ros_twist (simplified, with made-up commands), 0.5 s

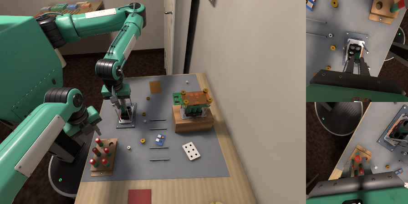R 385 -86 98, 2 1 -100, 55 83 1, 31. L 425 92 77, -1 0 -100, -96 -26 1, 17. Base. Camera 707 -286 592, -21 63 -75, 97 24 -7

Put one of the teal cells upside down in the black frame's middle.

right_twist: {linear: {x: -0.001, y: 0.000, z: 0.000}, angular: {x: 0.00, y: 0.00, z: 0.00}}
right_gripper: {position: 0.031}
left_twist: {linear: {x: 0.000, y: 0.001, z: -0.010}, angular: {x: 0.00, y: 0.00, z: 0.00}}
left_gripper: {position: 0.000}
cmd_vel: {linear: {x: 0.000, y: 0.000}, angular: {z: 0.000}}
